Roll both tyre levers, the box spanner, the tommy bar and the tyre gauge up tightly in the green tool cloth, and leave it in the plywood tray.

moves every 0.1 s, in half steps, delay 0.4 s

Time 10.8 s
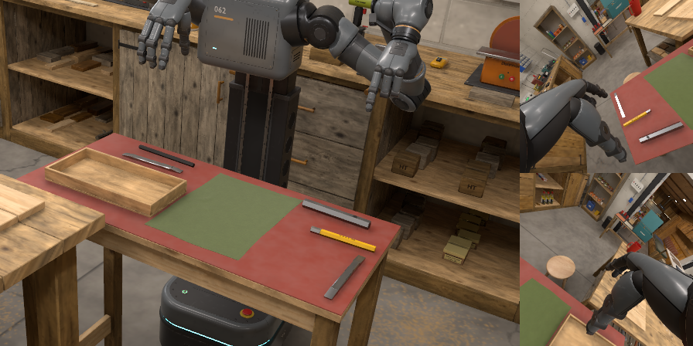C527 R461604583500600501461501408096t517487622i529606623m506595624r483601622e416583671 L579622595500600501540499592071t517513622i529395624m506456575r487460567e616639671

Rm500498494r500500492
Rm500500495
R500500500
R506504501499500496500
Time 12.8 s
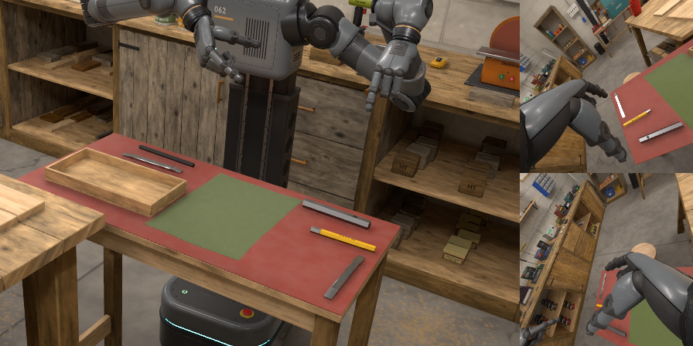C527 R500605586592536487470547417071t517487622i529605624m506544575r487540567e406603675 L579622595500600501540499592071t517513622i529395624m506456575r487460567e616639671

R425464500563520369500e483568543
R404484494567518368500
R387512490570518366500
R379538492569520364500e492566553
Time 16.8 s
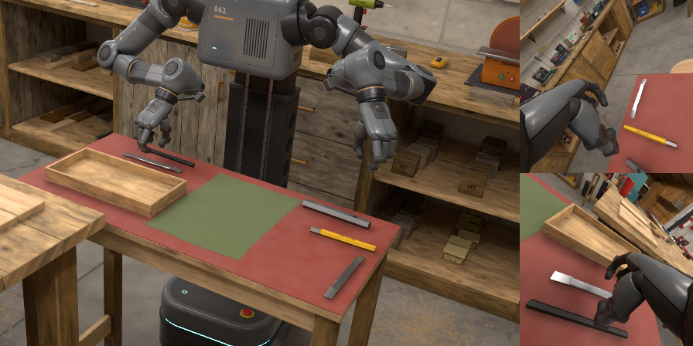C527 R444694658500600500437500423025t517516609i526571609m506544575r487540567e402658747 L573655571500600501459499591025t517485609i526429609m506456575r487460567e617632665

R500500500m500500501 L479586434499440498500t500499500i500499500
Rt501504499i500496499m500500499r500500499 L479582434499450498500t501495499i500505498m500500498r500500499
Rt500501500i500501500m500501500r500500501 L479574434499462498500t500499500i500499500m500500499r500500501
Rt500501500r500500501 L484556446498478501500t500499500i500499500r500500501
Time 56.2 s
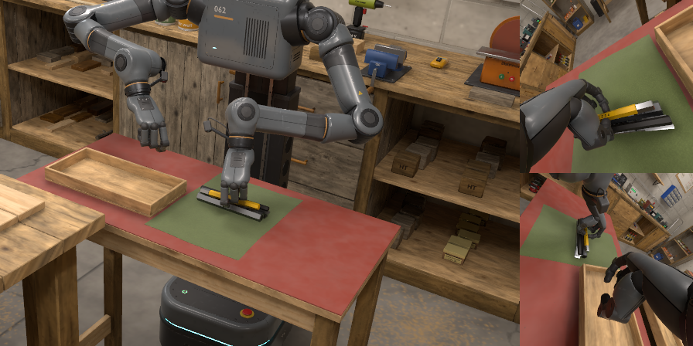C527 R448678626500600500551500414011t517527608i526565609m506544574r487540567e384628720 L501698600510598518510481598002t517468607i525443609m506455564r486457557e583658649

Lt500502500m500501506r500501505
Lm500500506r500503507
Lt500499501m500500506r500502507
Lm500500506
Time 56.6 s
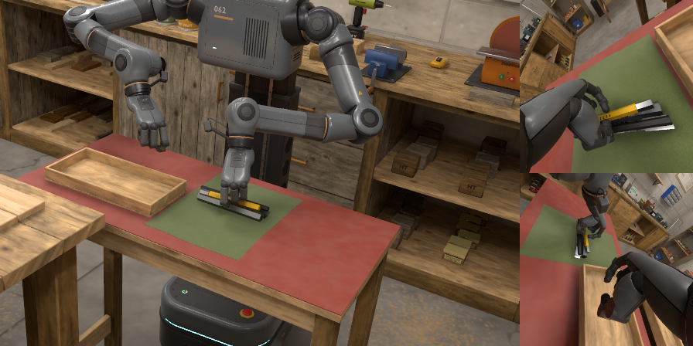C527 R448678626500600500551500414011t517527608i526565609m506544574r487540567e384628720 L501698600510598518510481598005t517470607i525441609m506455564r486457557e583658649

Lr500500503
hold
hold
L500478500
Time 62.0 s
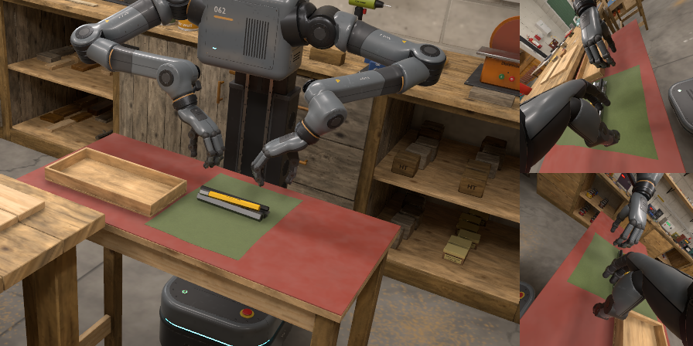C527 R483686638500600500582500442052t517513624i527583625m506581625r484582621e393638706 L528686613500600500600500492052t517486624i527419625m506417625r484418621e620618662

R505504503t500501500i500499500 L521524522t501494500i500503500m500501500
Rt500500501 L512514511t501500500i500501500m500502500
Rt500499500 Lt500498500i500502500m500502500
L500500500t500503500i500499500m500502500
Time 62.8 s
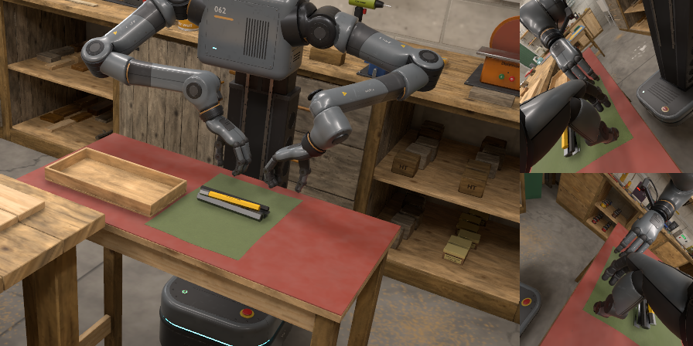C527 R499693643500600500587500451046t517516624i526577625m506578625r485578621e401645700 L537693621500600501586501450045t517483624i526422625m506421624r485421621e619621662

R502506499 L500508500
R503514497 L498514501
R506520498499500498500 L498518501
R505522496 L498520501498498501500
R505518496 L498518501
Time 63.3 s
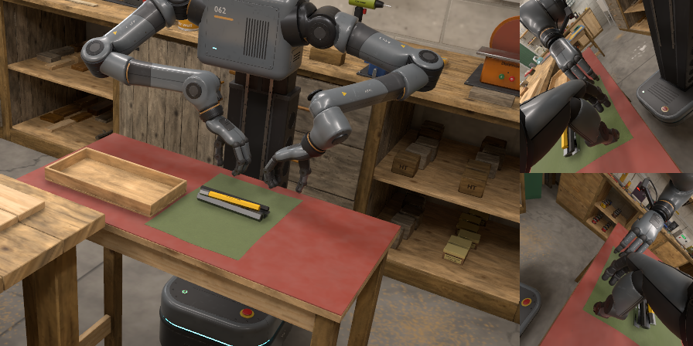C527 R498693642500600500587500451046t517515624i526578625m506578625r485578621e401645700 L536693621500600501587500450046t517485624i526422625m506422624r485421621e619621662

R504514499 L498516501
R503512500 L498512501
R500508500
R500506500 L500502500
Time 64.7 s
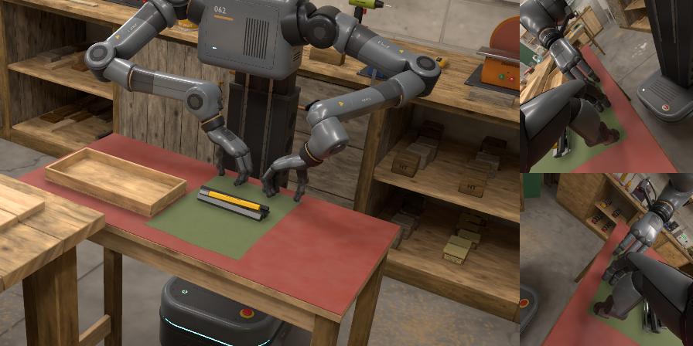C527 R500699642501600500587499451046t516515624i526577625m506578625r485578621e403648700 L536700622500600500587500451046t517485624i526423625m506422624r485421621e618625662

R500506497t501505500i500495500m500495500r500495500 L498504501t500495500i500504500m500505500r500505500
R503506497m500495500 L497504503
R503504497500502500500t500505500i500496500m500495500r500495500 L497504503t500495500i500505500m500505500r500505500
R505506496t500505500i500495500m500495500r500495500 L497504503t500496500m500505500r500505500
R505506496m500495500r500495500 L494504502t500496500i500504500m500505500r500505500
R505506496t500505500i500496500m500495500r500495500 L494504502t500496500i500504500m500505500r500505500
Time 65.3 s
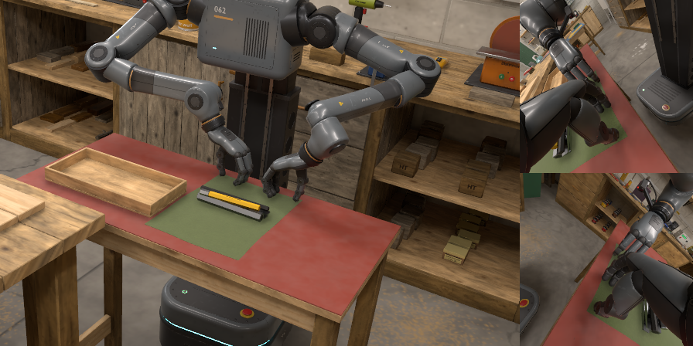C527 R500699641501600500587499451042t517517624i526575624m506575625r485575621e403648700 L536700622500600500587500451042t517483624i526424624m506425624r485425621e618625662

R505504496t500505500i500496500m500495500r500495500 L495504504t500495500i500504500m500505500r500505500
R505506496t500505500i500496500m500494500r500495500 L495504504t500495500i500504500m500505500r500505500
R506506498t501505500i500496500m500494500r500495500 L495504504t500495500i500504500m500505500r500505500
R506504498t501506500i500496500m500494500r500495500 L494504502t501494500i500504500m500505500r500505500
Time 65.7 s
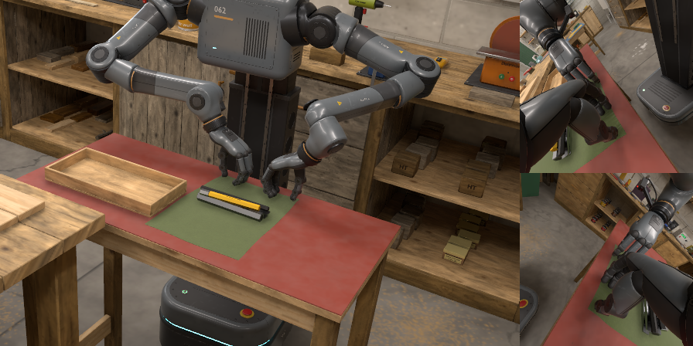C527 R501699641500600500587500451034t516520624i526570625m506569625r485569621e404649700 L535700622500600500587500451033t517480624i526429624m506431624r485431621e618626662

R505504496t501506500i500496500m500494500r500495500 L494504502t501494500i500504500m500505500r500505500
R505506496t501506500i500496500m500494500r500495500 L494504505t500494500i500504500m500505500r500505500
R505506496t500506500i500495500m500494500r500495500 L494506505t500494500i500504500m500505500r500505500
R505504496t500506500i500495500m500494500r500495500 L495504504t500493499i500504500m500505500r500505500
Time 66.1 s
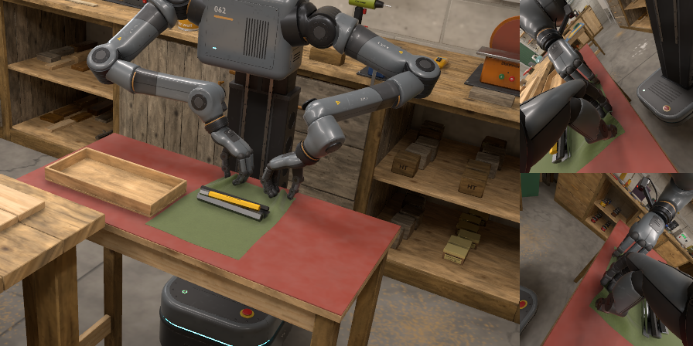C527 R503699640500600500587500451024t516524624i525566625m506562625r486563621e405649699 L534700623500600500587500451024t516476624i525433624m506437624r486437621e618626662

Rt500506500i500495500m500494500r500495500 L497504503t500492499i500504500m500505500r500506500
R502506499t500507500i500495500m500494500r500495500 Lt501493500i500504500m500505500r500506500
Rt500507499i500495500m500494499r500495500 Li500504500m500505500r501506500
Rt501507499i500495500m500496499r500494500 L500504500t500495500i500505500m500505500r500505500
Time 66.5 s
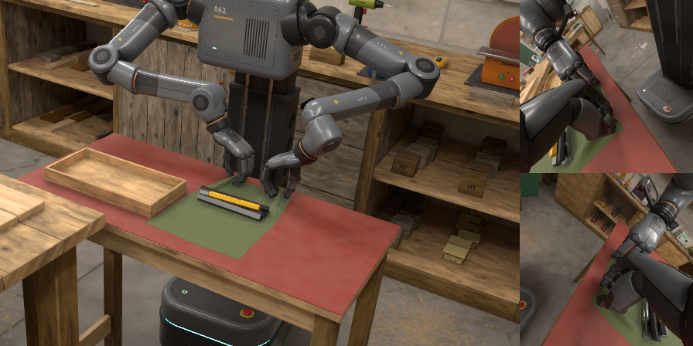C527 R504699640500600500587500451012t516530624i525560625m506555625r487557621e406649698 L533700624500600499587500450014t516471624i525438624m506443625r487443621e618626662

Rt501506500i499494500m500498499 Lt500493500i500505500m500505500
Rt501506500i499494499 Lt500493499i500505500
Rt501504499i500497499m500497499 Lt500493499i499506500m500501499
R497504500t502515495i499491497m500493497 L502504499t500496499i499506499
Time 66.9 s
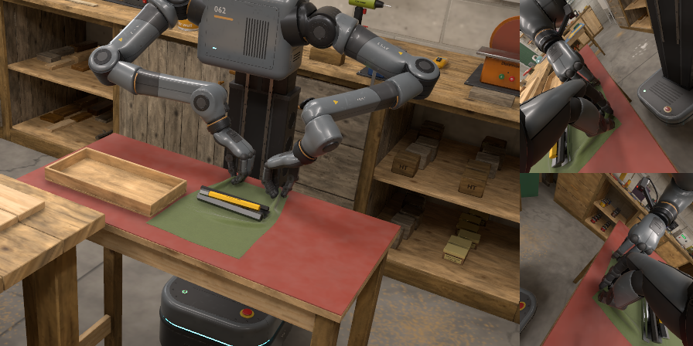C527 R504699639501600499587499451000t516536624i524555625m506550625r487551621e406649697 L532700624500600500587500450003t517465624i524442625m506448625r487450621e617627662

R495490494t503526489i499485494m500490495 L496490493t501492498m500504498
R491474486501498502500t504531486i498481492m500488494 L491474486t502482494i499509496m500508497
R493460485 L490460488t504472488i499515493m500511495
R494460490 L494460492t504467485i499518492m500512494
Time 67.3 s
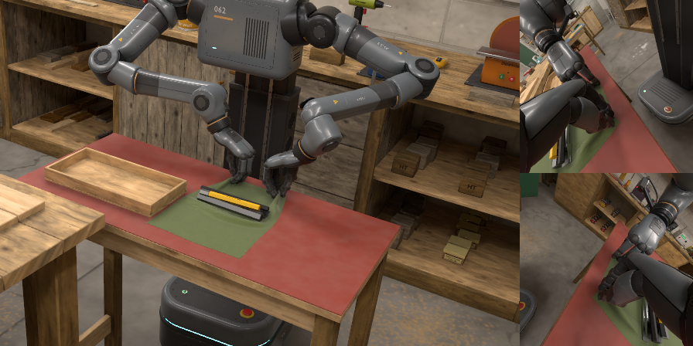C527 R504699639501600499587499451000t517537625i524552625m506550626r487547621e406649697 L532700624499600500587500450000t516462625i524446626m506449626r487452621e617627662

R496472495 L497474497
Rt504530486m500489494 L500490497
L500498497502500499500
hold
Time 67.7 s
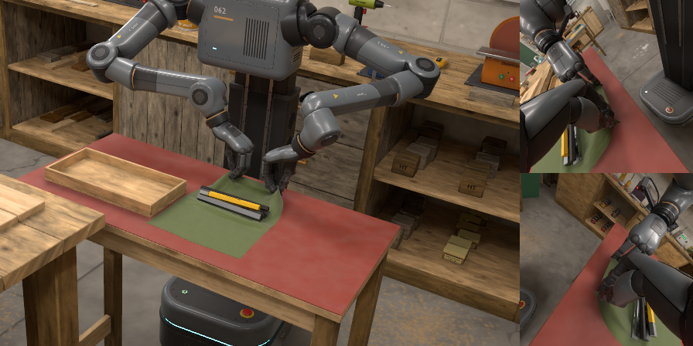C527 R503693637500600500587500452000t517539624i524551625m506550626r487547621e405646695 L530694622499600500587500451000t516460624i524447625m506449626r487452621e617626660

hold
hold
hold
hold
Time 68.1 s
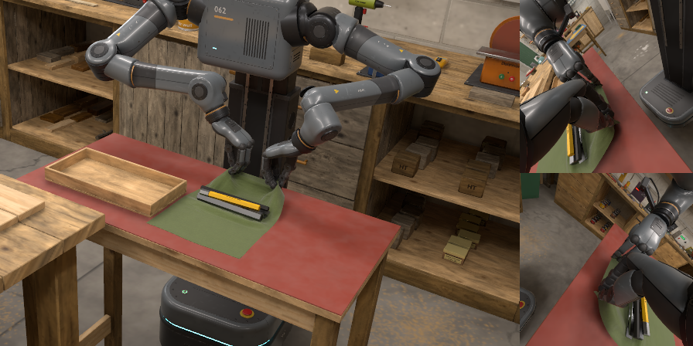C527 R502691636500600500587500452000t517539624i524551625m506550626r487547621e405645694 L530691621500600501587500451000t516460624i524447625m506449626r487452621e617624659

R494482490 L494484490
R487464475 L486464477497500500500
R478452458 L478452461
R471446446 L471448449
R466454437 L466454437
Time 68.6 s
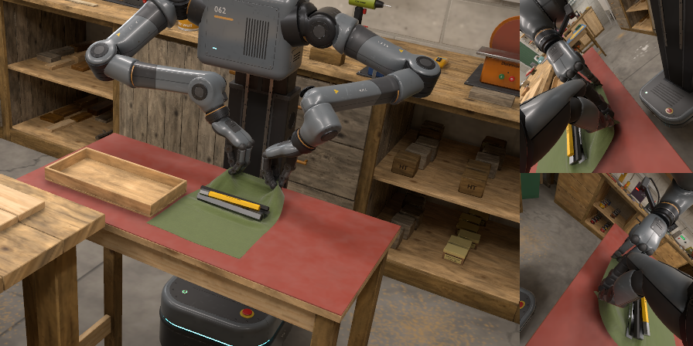C527 R502691636500600500587500452000t517539624i524551625m506550626r487547621e405645694 L530691621500600501587500451000t516460624i524447625m506449626r487452621e617625659

R462468430 L462466430
R458486425500502500500 L460486427
R458502425 L457504427
R461524431500500500500 L460526430
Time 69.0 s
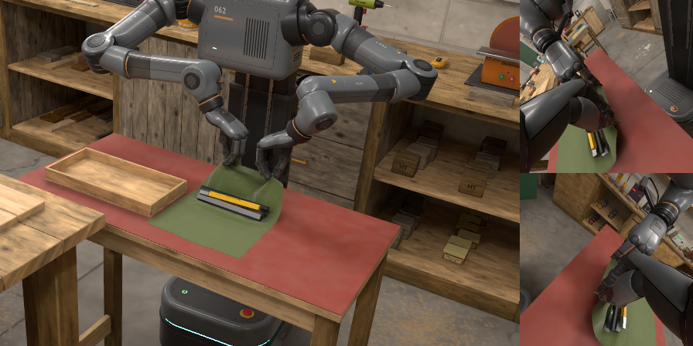C527 R497680626500600500588500452000t517539624i524551625m506550626r487547621e403639690 L525681612500600499587500451000t516460624i524447625m506449626r487452621e613625653

R467544439 L464544439
R473562452 L473562452
R482572466 L482570466
R490564485 L493562485
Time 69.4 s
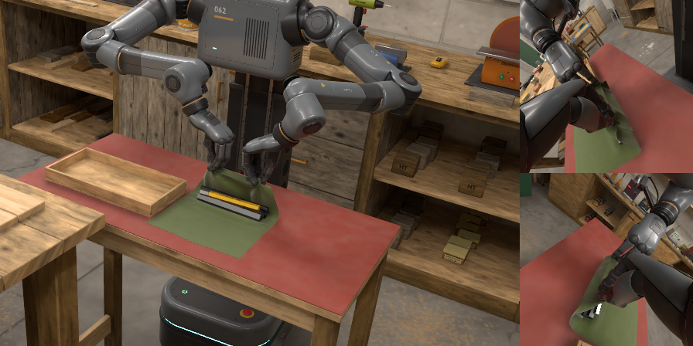C527 R488678610500600500587500451000t517539624i524551625m506550626r487547621e404633685 L515679596500600500587500450000t516460624i524447625m506449626r487452621e601631642

R498548501 L500548500
R501526504 L503526503498498501500
hold
L501502502
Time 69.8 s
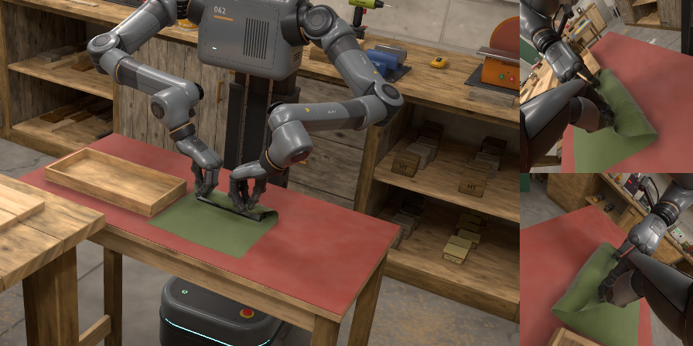C527 R483692601500600501587500451000t517539624i524551625m506550626r487547621e409636683 L510693586500600500587500450000t516460624i524447625m506449626r487452621e589638636

hold
hold
R497504503 L503504497i499517492
R493504504t503521491i499492497m500495496r499506501 L506504495502502499500t503478490i499508497m500506496r500495501
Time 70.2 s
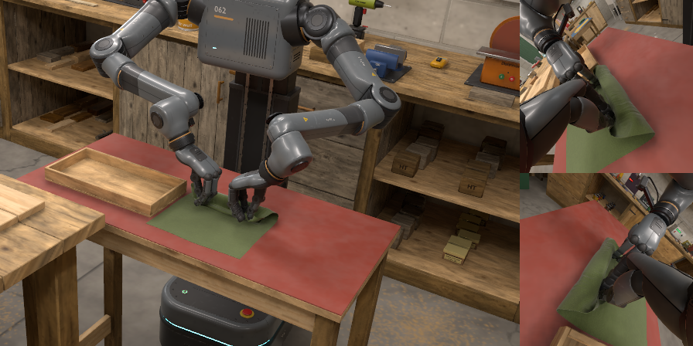C527 R483697602500600500587500451000t517539624i524551625m506550626r487547621e410639683 L510697587500600499587500451000t516460624i524447625m506449626r487452621e588640637

R490504503t501499498i501508500m500514501r499516501 L508504494t501501497i501493499m500491498r499487501
R490504503t500479500i502523500m500521500r497528501 L509504492t501519500i502479500m500480500r498477500
R490502503t500473501i502524499m500522499r498521500 L510502494t500525501i502480500m500475501r498478500
R490498503i502523498m500513498r499511499 L508496494t500525501i502481499m500483500r499486499
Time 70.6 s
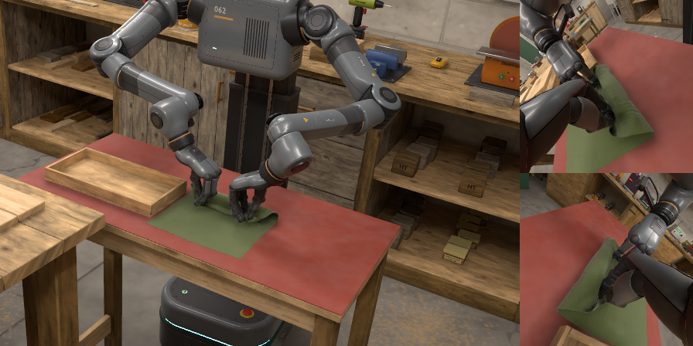C527 R483697602500600500587500451000t517539624i524551625m506550626r487547621e410639684 L511698586500600500587500451000t516460624i524447625m506449626r487452621e588640637

R487484503t500490500i502516498m500509499r499507499 L507484489t500512500i501485498m500491499r499491499
R481470495i500505499 L503470482i501488497r499495499
R468468474i500499501 L492468462i500498500
R457476452t500501500i500496501 L478478443i500504501r500498500
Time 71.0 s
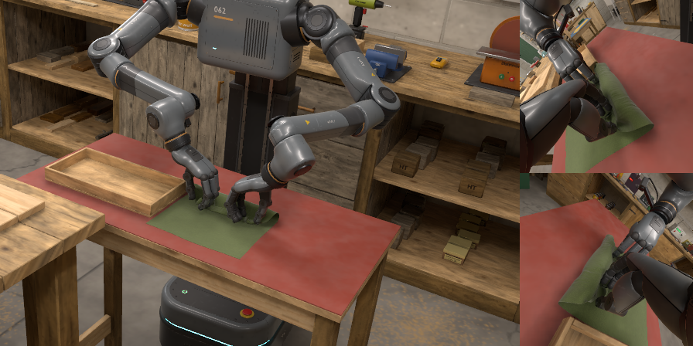C527 R481698602500600500587500451035t517520624i526572625m506571626r485573622e409639685 L513698585500600500587500450033t517477624i526428625m506427626r485429622e588640636

R456490435t500501500e518476469 L467492429
R458500425i500498500 L460502424
R460504424 L458504425
R462502430 L458504431i500501500
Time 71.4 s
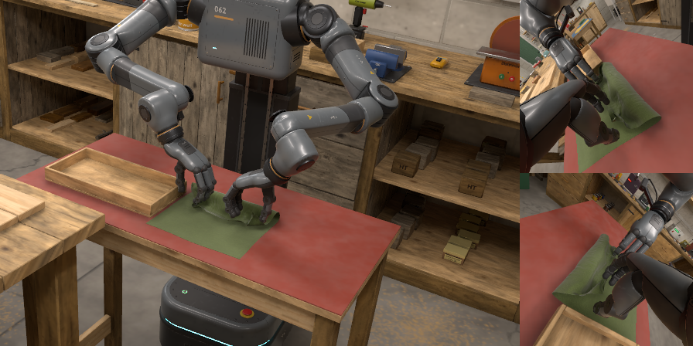C527 R475692599500600500587500451048t517515624i527580624m506577625r485578621e407636685 L512693578500600500587500450049t517485624i527417624m506422625r485422621e586638634

R468500446 L466504447498500501500
R478502464 L478502464
R489500481 L490500482
L501500494
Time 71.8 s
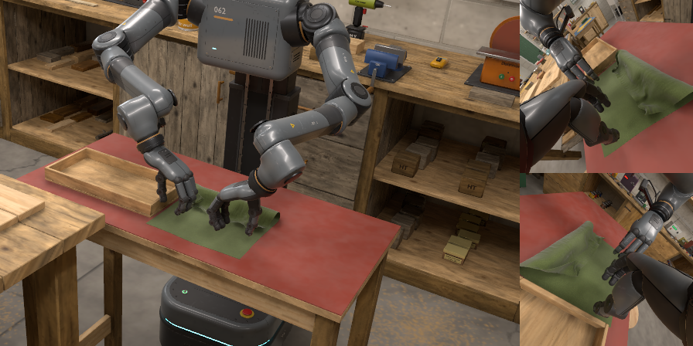C527 R466692583500600501587500451046t517516624i526578625m506578625r485578621e414632677 L503693562500600501587500450046t517485624i526421624m506422625r485422621e566635624

L504500499
hold
hold
hold
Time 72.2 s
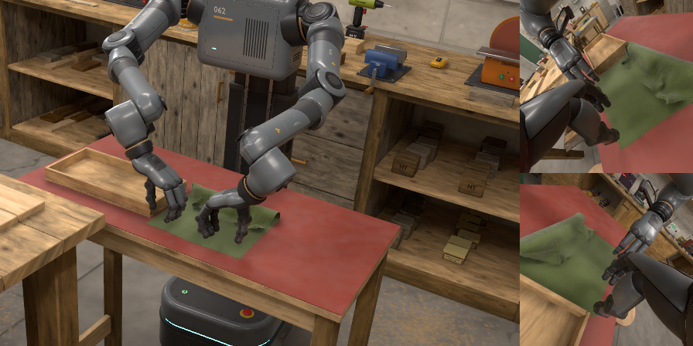C527 R462693576500600501587500451046t517516624i526578625m506578625r485578621e422630671 L499693556500600500587500450046t517485624i526422624m506422625r485422621e549628620

R500502500 L498502501
R502508499 L500508500500498500500
R503516497 L499514498
R503522495499500498500 L499520496
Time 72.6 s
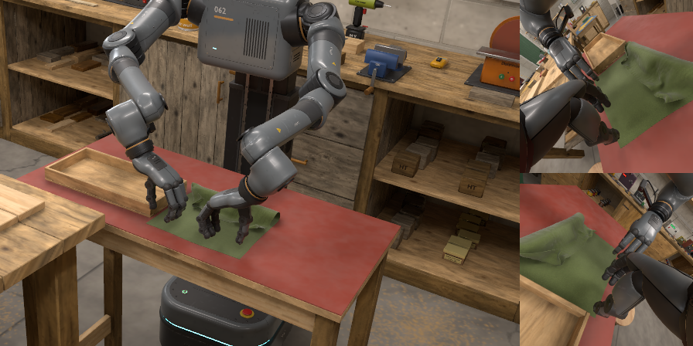C527 R462693576500600500587500451046t517516624i526578625m506578625r485578621e422629671 L499693555500600500587500450046t517485624i526422624m506422625r485422621e549628620

R505522493 L497522497
R502520493 L497518497500498500500
R503516495498498501500 L499516498
R503512497 L500510500
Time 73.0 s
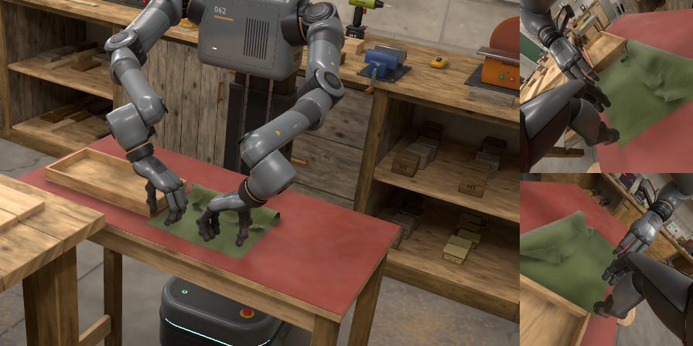C527 R462695576500600500587500451046t517516624i526578625m506578625r485578621e423630670 L499695555500600500587500451046t517485624i526422624m506422625r485422621e548629620

R500508500 L500506503
R498506501
R500504500
hold
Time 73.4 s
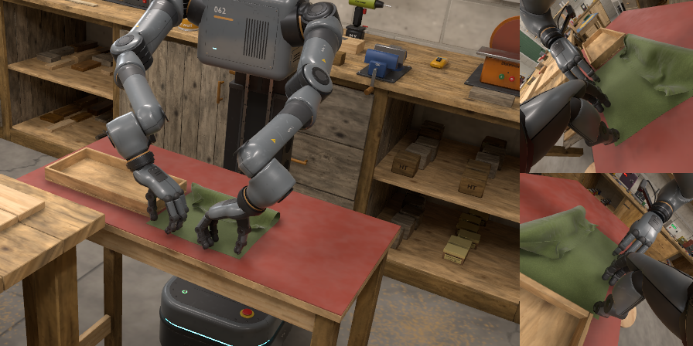C527 R463699575500600500588500452046t517516624i526578625m506578625r485578621e427631669 L499700555500600500588500452046t517485624i526422624m506422625r485422621e541626620

hold
hold
Rm500501499
Rt500500499
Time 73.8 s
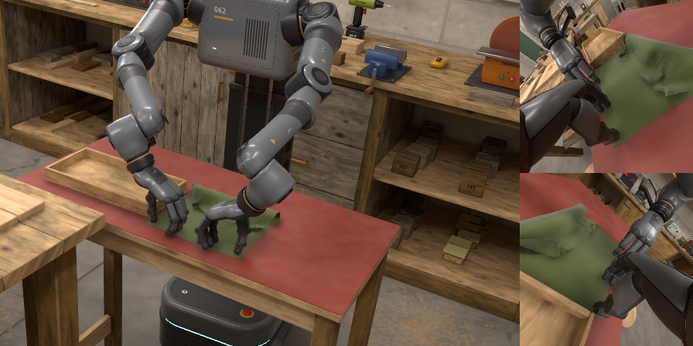C527 R463700575500600499588500452046t517516624i526578625m506577625r485578621e428631669 L499700555500600500588500452046t517485624i526422624m506422625r485422621e541627621

Rm500501500
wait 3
R500502500 L500502500
R500504500 L500504500
L501506502
Rt500500501 L501506502
R500506500
hold
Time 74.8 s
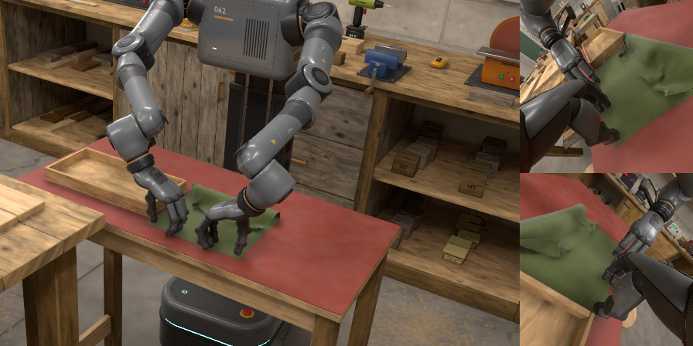C527 R463701575500600499588500452046t517515623i526578624m506578624r485578621e429631669 L499700555500600500588500452046t517485624i526422624m506422625r485422621e540626621

hold
Lm500499499
hold
Lt500499499
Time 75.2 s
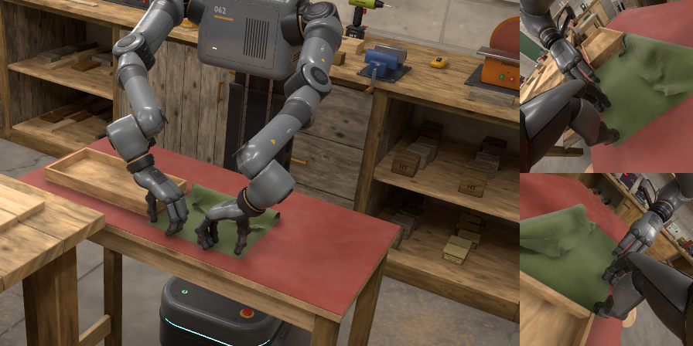C527 R463700575500600499588499452046t517515623i526578624m506578624r485578621e429631669 L499700555500600500588500452046t517485624i526422624m506422625r485422621e540626621

hold
Lm500500501
Rm500499500
L500506500
hold
R500506500 Lt500500501
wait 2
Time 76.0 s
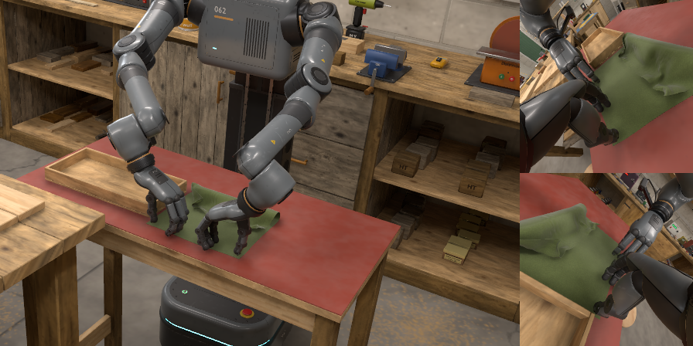C527 R463700575500600499588500452046t517516624i526578624m506578624r485578621e429631669 L499700555500600500588500452045t517484623i526422624m506422624r485422621e540627621

hold
Rm500501500 Lt500501500
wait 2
Rt500505500i500495500m500495500r500494500 L498508501t500495500i500504500m500505500r500505500
R503506497 L497506503
R505506496m500495500r501494499 L497506503t500495500i500505500m500505500r500505500
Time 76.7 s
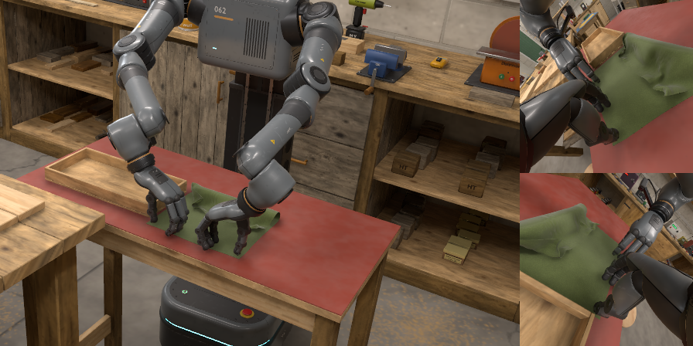C527 R463700575500600499588500452046t517516624i526578624m506578624r485578621e429631669 L499700555500600500588500452045t517484624i526422624m506422625r485422621e539626621

R507506496t500505500i500496500m500495500r501494499 L497506503t500495500i500504500m500505500r500505500
R505506496t501505500i500496500m500495500r500494500 L495506504i500504500m500505500r500505500
R505506496t501505500i500496500m500495500 L495506504t500495500i500504500m500505500r500505500
R505506496t501505500i500496500m500495500r500496500 L494506502t500495500i500504500m500505500r500505500
R506506498t500506500i500496500m500495500r500495500 L494506502t501494500i500504500m500505500r500505500
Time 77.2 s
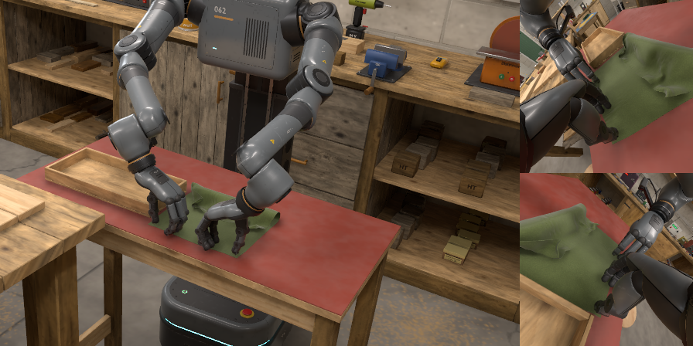C527 R464700574500600499588500452038t516518624i526573624m506573624r485572621e430631668 L499700556500600500588500452038t517482624i526427624m506427624r485427621e541627621

R506506498t500506500i500496500m500495500r500495500 L493506504t501494500i500504500m500505500r500505500
R505508496t500506500i500496500m500495500r500495500 L494506505t501493499i500504500m500505500r500505500
R506506495t501506499i500496500m500495500r500495500 L494508502t500493499i500504500m500505500r500505500
R507506496t500507499i500496500m500495500r500495500 L496506501t500494500i500504500m500505500r500505500
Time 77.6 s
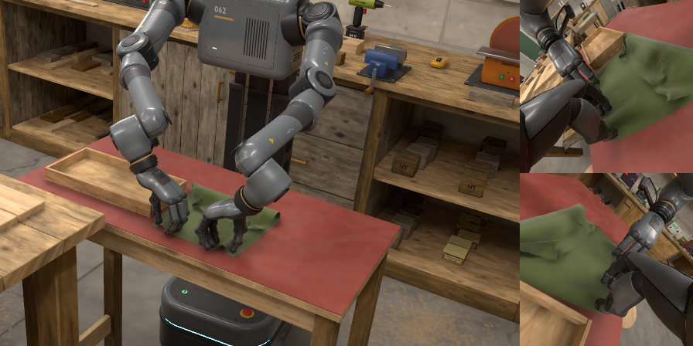C527 R465700574500600499588500452030t517522624i526569624m506568625r486566621e431631668 L498700556500600500588500452031t516479624i526431624m506432625r486432621e543629621

R505506496t500506500i500496500m500495500r500495500 L493506504t500495500i500504500m500505500r500505500
R505506496i500496500m500495500r500495500 L493506504t500495500i500504500m500505500r500505500
Rt500504500i500496500m500495500r500495500 Lt500493500i500504500m500505500r500505500
Rt501506500i500495500m500495500r500494500 Lt500493500i500504500m500505500r500505500
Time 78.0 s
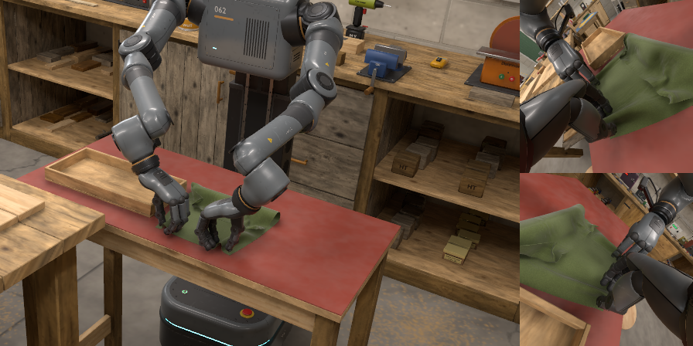C527 R466700573500600500588500452017t517528624i525563624m506561625r486559621e433630667 L497700557500600500588500452019t517473624i525436624m506439625r486439621e544630621

Rt501506500i500495500m500495500r501494500 Lt500493500i500505500m500505500r500505500
Rt501506500i500495500m500494500r500495500 L498508501t500492499i500505500m500505500r500506500
Rt500506500i500495500m500494500 Lt500492499i500505500m500506500
Rt500506500i500495500 Lt501492499i500505500
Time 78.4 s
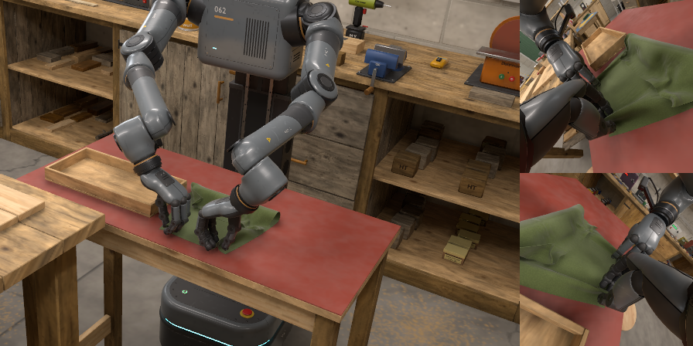C527 R467700573500600499588500452007t516533624i525558625m506555625r487553621e434630666 L496700557500600500588500452009t516469624i525441625m506445625r487445621e545630621

Rt500507499i499494499m500499499 Lt501492499i500505499m500501499
R497508500t501510497m500495498 Lt501496499i500505499m500502499
R498500501t502522492i499488495m500492496 L503500500t502484495i499507497m500506497
R504484505t504531486i499483492m500489494 L504482505t503474490i499513495m500510496
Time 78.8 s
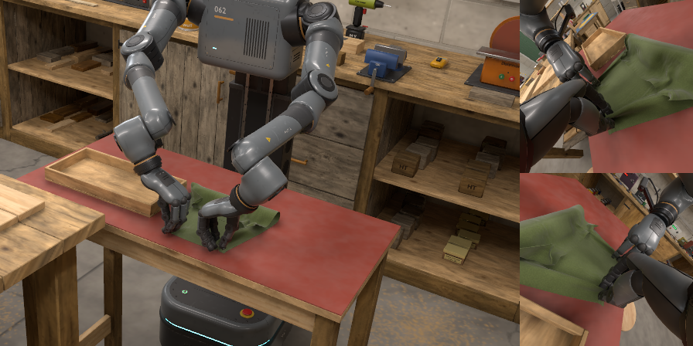C527 R467700572500600499588500452000t517537624i524554625m506551626r487548621e434630666 L495700557500600500588500452000t516464624i524446625m506449625r487451621e545630621

R508466509502502499500t504533485i498481492m500488494 L506464508t504467485i499517492m500512494
R509458514 L506458510m500511494
R505466512500500500500 L508464509
R502484506 L504482505
